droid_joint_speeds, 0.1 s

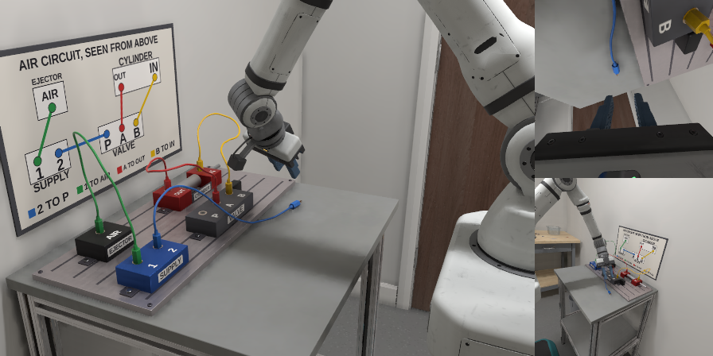R joints 2 33 117 -60 48 -27, 523 -162 104, -2 -64 -77, 96 -23 17, 32. Torso joints 544. Base. Camera 110 782 495, 41 -84 -37, -90 -43 -1

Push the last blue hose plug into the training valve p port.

[0.00, 0.28, 0.02, -0.48, 0.17, -0.10, 0.71, 0.000, 0.000, 0.000, 0.00]
